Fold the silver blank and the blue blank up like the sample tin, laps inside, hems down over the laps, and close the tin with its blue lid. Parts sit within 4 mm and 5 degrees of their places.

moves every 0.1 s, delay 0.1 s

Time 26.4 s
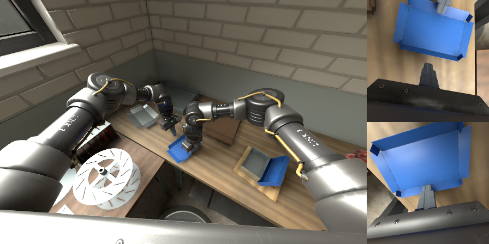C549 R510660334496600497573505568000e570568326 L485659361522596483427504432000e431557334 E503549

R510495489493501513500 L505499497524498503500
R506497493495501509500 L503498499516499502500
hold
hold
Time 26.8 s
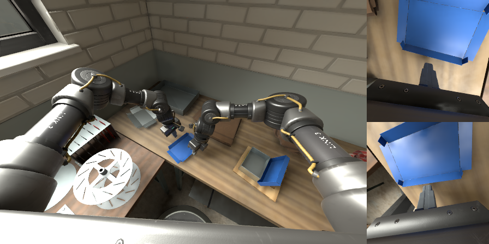C549 R512658331481598490572521567000e581570324 L486658361519598510428521434000e426555334 E503549

hold
hold
hold
R502500499 L501500499
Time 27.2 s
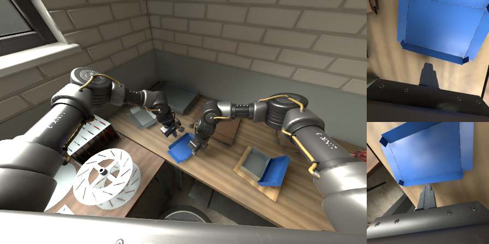C549 R513658331481598489572521567000e582570324 L486659361519598510428521434000e426555334 E503549

R503500499 L502499499
hold
hold
hold
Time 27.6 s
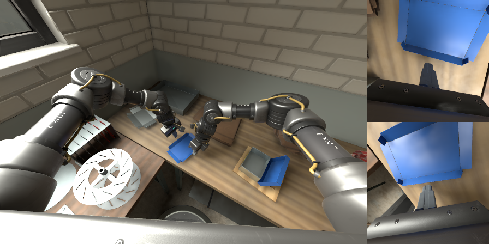C549 R513658330481598489572521567000e582570324 L487658360519598510428520434000e427555334 E503549

R500507499500499500500 L501507498500499499500
R501513499 L501513497
R501515499 L501516496500499500500
R500512499 L503512496
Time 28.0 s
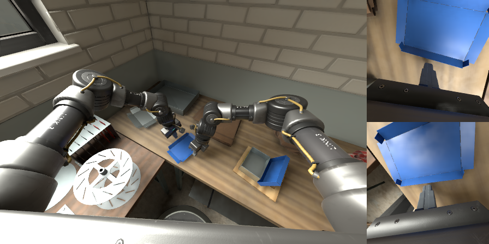C549 R514662330481598489571521567000e582573323 L487662360519598510429521433000e427559334 E503549

R498507501e495501501 L505508494
R496503504 L506502494
R494500506 L506500494
R493499507 L506499493
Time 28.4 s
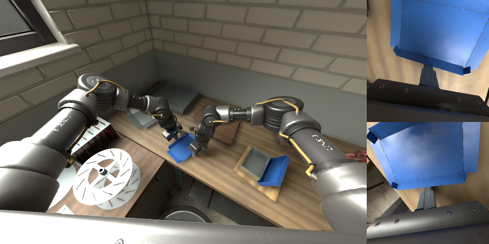C549 R513664331482598489571521567000e580573324 L488664358519598511429521433000e428560334 E503549

R491497509 L509498491
R490496511501500501500 L512497489499501499500
R489496511 L512498489499501499500
R490498510 L511500490
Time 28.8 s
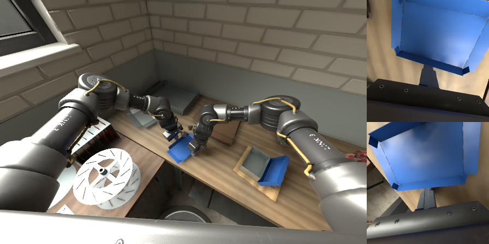C549 R512664332483598487571521568000e577572324 L489663357517598512429521432000e429559334 E503549

R492499509 L510501491499501499500
R493500508 L509501492
R494500506
hold
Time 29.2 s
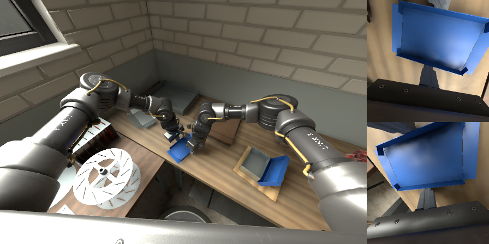C549 R511663334483598487571521568000e576572325 L491663356517598513429521432000e430559334 E503549

hold
R500494499501500501500 L503492498
R506488495501499501536 L499484502498500498540e496485501
R511486499502492501500 L499483500498492499540e495487500
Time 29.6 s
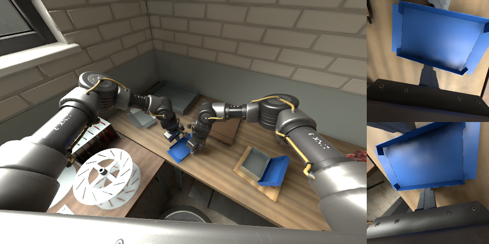C549 R511661332483598488570521568000e578570324 L491660356518598512429521432000e430556334 E503549

R515488507503483501500 L503488491497483499540e499495500
R518490516505472501500 L510494482495471499540e506502500
R522492523506462502500 L513495478494462498540
R523494525506457502500 L513496478494458498531
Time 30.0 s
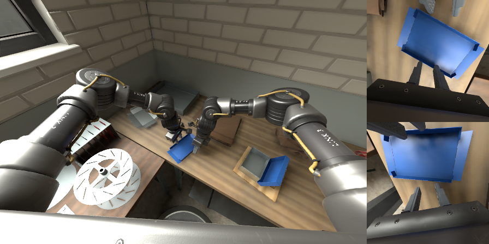C549 R519657338485598488539517591036e581564325 L494657350515598512461517410043e431557334 E503549

R520496525506457502500 L511498481494457498500
R512499526506458502500 L507502485493457498500
R505503530507459502500e478487504 L502506489493458498500e508512500
R497507534507459502500 L500510491494459498500
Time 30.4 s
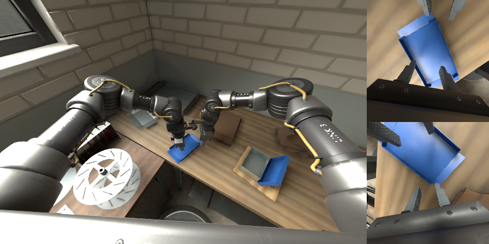C549 R524657350490599489479508597036e576557327 L496657343510599511521508403060e434562334 E503549

R493508537506460502500 L500511492494460498500
R492507533506465501500 L499511493494465499500
R493506526505473501500 L499509495496473499500
R496504515503484501500 L500505496498485499500
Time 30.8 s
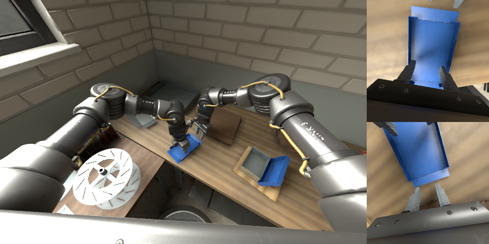C549 R522659363492599492434501576036e562557327 L497661340508599508566501425060e436569333 E503549

hold
hold
hold
R502506499501502498500 L500505500500501500500
